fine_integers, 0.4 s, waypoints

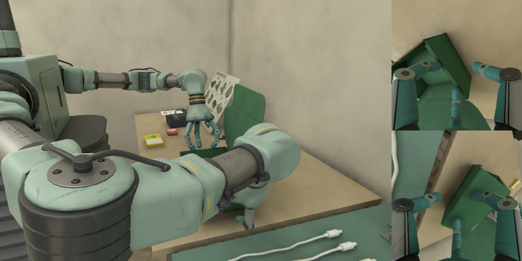R 506 -281 79, 4 59 -81, 6 81 59, 66, tips 0 -41 143, 36 21 143, -35 21 143. L 527 45 85, -2 -32 -95, 7 94 -32, 67, tips 0 41 143, 36 -22 142, -35 -22 143. Base. Camera 287 -734 441, 26 90 -34, 96 -28 -3
50553,-28057,7875,1029,29661,9647,6630,0,-4095,14337,3608,2102,14338,-3515,2058,14297,52731,4513,8543,-1057,-30888,5126,6728,0,4098,14322,3599,-2246,14249,-3511,-2217,14258,0,0,0

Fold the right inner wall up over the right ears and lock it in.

50876,-24165,8446,1025,29691,9630,6750,0,-4035,14314,3576,2093,14332,-3561,2010,14315,52639,4502,7614,-1143,-30908,4827,6581,0,4088,14353,3599,-1948,14448,-3706,-1788,14501,-40,13,-2
